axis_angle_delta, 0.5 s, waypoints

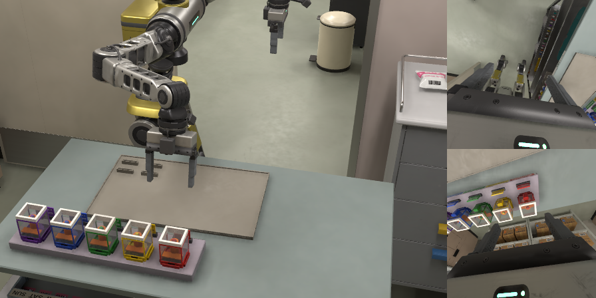R 261 -737 230, 0 -27 -96, 100 1 0, 93. L 400 -53 307, 0 0 -100, 0 -100 0, 110. Base. Camera 675 -1867 1123, -20 80 -56, 97 24 0

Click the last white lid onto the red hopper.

right position: -5.1 12.5 0.6; rotation: 1.00 0.00 0.00 13.2; gripper: 10.4
left position: 0.0 0.1 0.0; rotation: -0.24 -0.73 0.64 0.1
base: 0.0 0.0 0.0
